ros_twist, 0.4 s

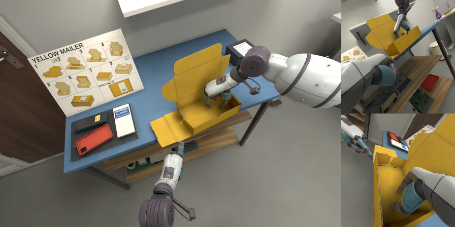R 748 -59 805, -3 -3 -100, 49 87 -4, 16, tips 21 33 153, 22 85 155, 9 54 93. L 586 191 727, 36 -19 -91, -81 43 -41, 0, tips 37 -102 107, 33 -151 143, 8 -54 93. Base. Camera 377 206 1426, 55 -8 -83, -33 -94 -12

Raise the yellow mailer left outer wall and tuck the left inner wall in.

right_twist: {linear: {x: 0.000, y: 0.000, z: 0.000}, angular: {x: 0.00, y: 0.00, z: 0.00}}
right_gripper: {position: 0.025}
right_thumb: {thumb_x: 0.000, thumb_y: 0.000, thumb_z: 0.000}
right_index: {index_x: 0.001, index_y: -0.003, index_z: -0.003}
right_middle: {middle_x: 0.000, middle_y: 0.000, middle_z: 0.000}
left_twist: {linear: {x: 0.041, y: 0.017, z: 0.094}, angular: {x: 0.04, y: 0.06, z: -0.49}}
left_gripper: {position: 0.000}
left_thumb: {thumb_x: 0.000, thumb_y: 0.000, thumb_z: 0.000}
left_index: {index_x: -0.005, index_y: -0.002, index_z: 0.001}
left_middle: {middle_x: 0.000, middle_y: 0.000, middle_z: 0.000}
cmd_vel: {linear: {x: 0.000, y: 0.000}, angular: {z: 0.000}}
